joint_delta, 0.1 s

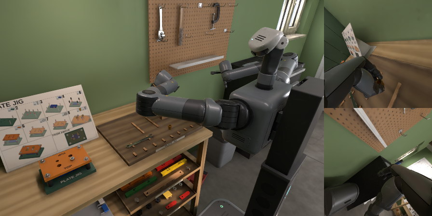R joints 45 104 -57 133 44 -98 104, 475 -469 141, -5 -36 -93, 49 -82 29, 96, tips 17 -13 122, 29 106 123, 6 107 125, -18 107 121. L joints 80 60 -79 111 60 -101 123, 602 193 101, 0 0 -100, -55 -84 0, 14, tips 17 -30 124, 25 -59 126, 6 -60 124, -14 -43 56. Torso joints 624. Base. Camera -226 828 687, 64 -59 -49, -67 -74 1

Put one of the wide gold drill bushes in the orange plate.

R495496495499492501506500t500500500i500500500m500500500r500500500 L468591505545483541461486t502487497i499509497m500504498r500500500 T506 B500500500
